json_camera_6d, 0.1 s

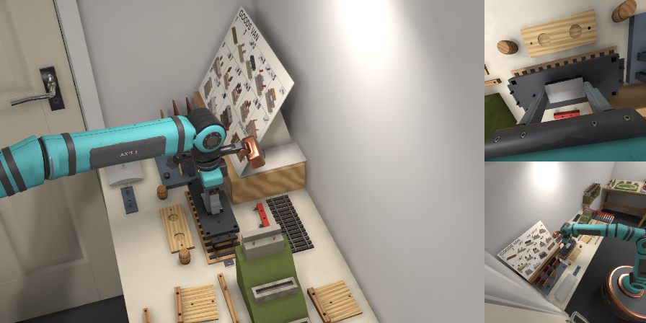R -78 94 1643, 5 75 66, -29 -63 72, 69. Base. Camera 1243, -4 -75 -66
{"arm": {"position": [-0.078, 0.094, 1.643], "rotation": [-0.957, 0.224, -0.185, -0.287, -0.627, 0.724], "gripper": 0.069}, "base": [0.000, 0.000, 0.000]}

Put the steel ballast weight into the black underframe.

{"arm": {"position": [-0.078, 0.091, 1.642], "rotation": [-0.958, 0.210, -0.197, -0.286, -0.624, 0.727], "gripper": 0.060}, "base": [0.000, 0.000, 0.000]}
